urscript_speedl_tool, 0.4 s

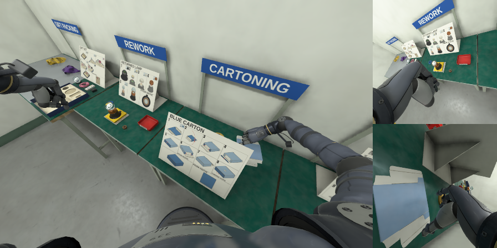R 367 655 414, -18 91 38, -90 1 -44, 72, tips 15 -12 123, 15 105 124, 6 44 75, -10 40 66, -21 39 60. L -415 287 317, 0 100 0, 10 0 -99, 0, tips 21 -44 80, 17 -48 125, 6 -43 75, -10 -40 66, -22 -39 60. Base. Head -6 50. Camera 711, 0 77 64, 100 0 0

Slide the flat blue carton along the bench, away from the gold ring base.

speedl(in_tool([0.043, 0.003, 0.081, -0.01, 0.00, -0.02]), a=5) # right
rq_move(65) # right
set_thumb([0.000, 0.000, 0.000]) # right
set_index([0.000, 0.000, 0.000]) # right
set_middle([0.000, 0.000, 0.000]) # right
set_ring([0.000, 0.000, 0.000]) # right
set_little([0.000, 0.000, 0.000]) # right
speedl(in_tool([0.000, 0.000, 0.000, 0.00, 0.00, 0.00]), a=5) # left
rq_move(255) # left
set_thumb([0.000, 0.000, 0.000]) # left
set_index([0.000, 0.000, 0.000]) # left
set_middle([0.000, 0.000, 0.000]) # left
set_ring([0.000, 0.000, 0.000]) # left
set_little([0.000, 0.000, 0.000]) # left
set_base([0.000, 0.000, 0.000])
set_head([0.00, 0.00])
